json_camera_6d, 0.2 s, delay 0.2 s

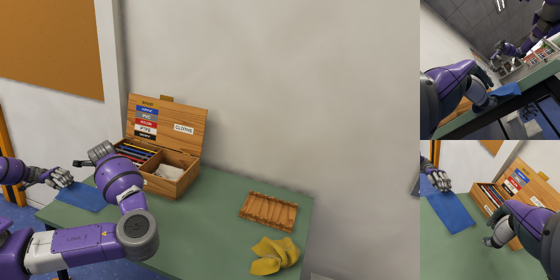R -348 152 1048, -7 84 53, -7 -54 84, 30, tips 15 24 124, 21 69 126, 4 69 125, -13 70 122. L -605 199 1227, 81 57 -11, -43 72 55, 27, tips 15 -25 124, 21 -67 126, 4 -68 125, -12 -67 121. Base. Camera 787, 6 -89 -46
{"right": {"position": [-0.348, 0.152, 1.048], "rotation": [-0.995, -0.022, -0.095, -0.069, -0.535, 0.842], "gripper": 0.030, "thumb": [0.015, 0.024, 0.124], "index": [0.021, 0.069, 0.126], "middle": [0.004, 0.069, 0.125], "ring": [-0.013, 0.070, 0.122]}, "left": {"position": [-0.605, 0.199, 1.227], "rotation": [-0.393, 0.399, -0.828, -0.429, 0.718, 0.549], "gripper": 0.027, "thumb": [0.015, -0.025, 0.124], "index": [0.021, -0.067, 0.126], "middle": [0.004, -0.068, 0.125], "ring": [-0.012, -0.067, 0.121]}, "base": [0.000, 0.000, 0.000]}

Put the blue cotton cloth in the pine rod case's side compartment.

{"right": {"position": [-0.348, 0.152, 1.048], "rotation": [-0.995, -0.022, -0.095, -0.069, -0.535, 0.842], "gripper": 0.030, "thumb": [0.015, 0.024, 0.124], "index": [0.021, 0.069, 0.126], "middle": [0.004, 0.069, 0.125], "ring": [-0.013, 0.070, 0.122]}, "left": {"position": [-0.607, 0.202, 1.229], "rotation": [-0.393, 0.399, -0.829, -0.429, 0.717, 0.549], "gripper": 0.016, "thumb": [0.015, -0.031, 0.124], "index": [0.021, -0.061, 0.126], "middle": [0.004, -0.061, 0.125], "ring": [-0.012, -0.061, 0.121]}, "base": [0.000, 0.000, 0.000]}
